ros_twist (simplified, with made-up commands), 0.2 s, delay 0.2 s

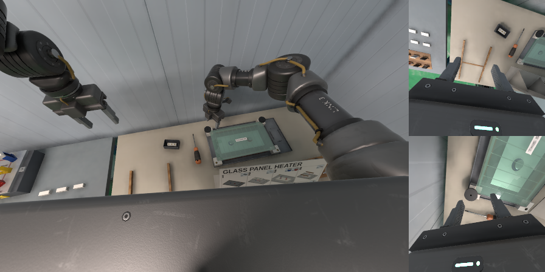R 558 -78 970, 0 0 -100, -79 -62 0, 60. L 390 304 1248, 0 0 -100, 16 -99 0, 70. Base. Camera 117 -3 1601, 49 -3 -87, -6 -100 0

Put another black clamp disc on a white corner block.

right_twist: {linear: {x: -0.089, y: -0.223, z: -0.017}, angular: {x: 0.00, y: 0.00, z: 0.00}}
right_gripper: {position: 0.060}
left_twist: {linear: {x: 0.000, y: 0.000, z: 0.000}, angular: {x: 0.00, y: 0.00, z: 0.00}}
left_gripper: {position: 0.070}
cmd_vel: {linear: {x: 0.000, y: 0.000}, angular: {z: 0.00}}
